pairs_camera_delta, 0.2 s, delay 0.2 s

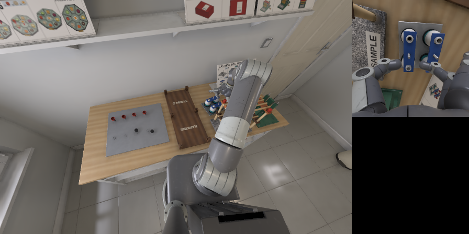R 389 -143 1034, -8 53 84, -42 -79 46, 40, tips 0 -33 158, 30 124 157, 0 30 160, -30 125 157. Base. Head -5 57. Camera 923, 0 -54 -84

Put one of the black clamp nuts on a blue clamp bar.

position x=+0 y=+0 z=+1 rotation rx=-0.1 ry=+0.0 rz=+0.0 grip=+49 thumb thumb_x=+0 thumb_y=-33 thumb_z=+19 index index_x=+0 index_y=+1 index_z=+0 middle middle_x=+0 middle_y=+36 middle_z=+19 ring ring_x=+0 ring_y=+0 ring_z=+0 | base forward=+0 left=+0 turn_left=+0.0 | head pan=+0.1 tilt=+0.0
